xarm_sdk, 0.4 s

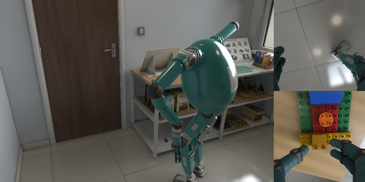R 201 -591 860, 5 -3 -100, -16 -99 2, 40, tips 0 -29 146, 12 28 146, -12 28 146. L -8 395 521, 0 -1 -100, 67 -75 1, 126, tips 0 75 145, 12 -74 147, -12 -74 147. Base. Camera -528 1524 1480, 56 -74 -38, -80 -60 0
right.set_servo_cartesian([201.2, -591.2, 859.8, 178.9, -3.1, -9.1])
right.set_gripper_position(272)
right.move_thumb(0.0, -29.3, 145.5)
right.move_index(11.5, 27.9, 146.1)
right.move_middle(-11.5, 28.5, 146.5)
left.set_servo_cartesian([-7.9, 395.5, 521.0, 179.5, 0.2, 41.7])
left.set_gripper_position(850)
left.move_thumb(0.0, 75.1, 145.5)
left.move_index(11.5, -74.0, 146.6)
left.move_middle(-11.5, -74.0, 146.6)
base.move(0.0, 0.0, 0.0)

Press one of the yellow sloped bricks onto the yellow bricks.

right.set_servo_cartesian([196.6, -615.1, 862.8, 180.1, -0.4, -9.6])
right.set_gripper_position(274)
right.move_thumb(0.0, -28.7, 145.4)
right.move_index(11.5, 27.7, 146.0)
right.move_middle(-11.5, 28.6, 146.4)
left.set_servo_cartesian([-7.7, 395.2, 520.8, 179.5, 0.2, 41.7])
base.move(-0.1, 0.1, 0.0)
